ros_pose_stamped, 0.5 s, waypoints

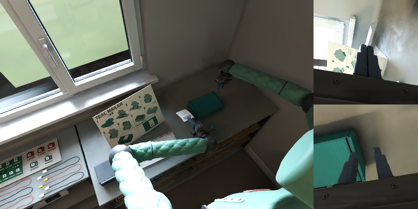R 886 -400 124, 0 0 -100, 17 -99 0, 30. L 682 -75 143, 97 19 -14, -14 -2 -99, 0. Base. Camera 112 257 1180, 58 -13 -80, -26 -96 -4
right_pose: {position: {x: 0.8862, y: -0.4004, z: 0.1240}, orientation: {x: 0.997, y: 0.083, z: 0.001, w: 0.001}}
right_gripper: {position: 0.0298}
left_pose: {position: {x: 0.6819, y: -0.0748, z: 0.1429}, orientation: {x: -0.582, y: 0.481, z: -0.416, w: 0.507}}
left_gripper: {position: 0.0002}
base: {forward: 0.0000, left: 0.0000, turn_left: 0.000}

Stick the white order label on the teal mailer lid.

right_pose: {position: {x: 0.8862, y: -0.4003, z: 0.1240}, orientation: {x: 0.997, y: 0.083, z: 0.000, w: 0.001}}
left_pose: {position: {x: 0.7457, y: -0.2205, z: 0.1370}, orientation: {x: -0.578, y: 0.486, z: -0.419, w: 0.505}}
left_gripper: {position: 0.0000}
